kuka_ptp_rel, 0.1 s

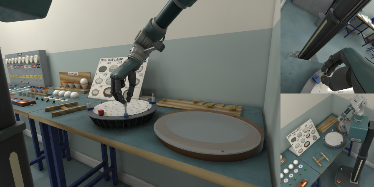R joints 34 87 -81 129 99 -59 -106, 175 -245 116, 0 1 -100, -69 72 1, 5, tips 15 37 125, 24 57 125, 6 56 126, -10 43 56, -22 42 51. Torso joints 823. Base. Camera -351 -407 249, 96 20 -21, 19 -98 -5

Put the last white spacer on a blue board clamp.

PTP_REL {A1 -0.61, A2 -1.00, A3 -0.39, A4 -1.09, A5 -0.64, A6 0.66, A7 -0.23}
GRIP(0.0)
